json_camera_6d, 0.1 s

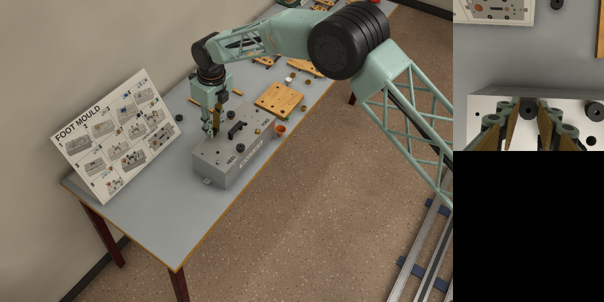R -48 -82 1382, -1 62 78, 67 -58 47, 30. Base. Camera 1187, 1 -62 -79
{"arm": {"position": [-0.048, -0.082, 1.382], "rotation": [-0.745, -0.526, 0.410, 0.667, -0.582, 0.465], "gripper": 0.030}, "base": [0.000, 0.000, 0.000]}

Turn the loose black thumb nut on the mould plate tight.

{"arm": {"position": [-0.049, -0.082, 1.382], "rotation": [-0.456, -0.700, 0.549, 0.890, -0.355, 0.287], "gripper": 0.020}, "base": [0.000, 0.000, 0.000]}
